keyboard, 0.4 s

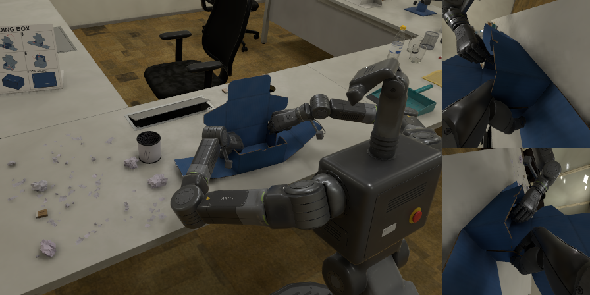R 255 886 1250, -28 82 50, -92 -9 -37, 0, tips 15 39 124, 17 51 125, 6 45 63, -10 43 56, -22 42 51. L 80 943 1168, -21 87 45, -89 2 -45, 30, tips 15 -21 125, 21 -66 125, 4 -66 125, -13 -66 122, -27 -69 109. Base. Camera 963, 3 61 79, 100 -6 0

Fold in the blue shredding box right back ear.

L> x8 index 0 6 0 middle 0 7 0 ring 0 9 0 little 0 7 0
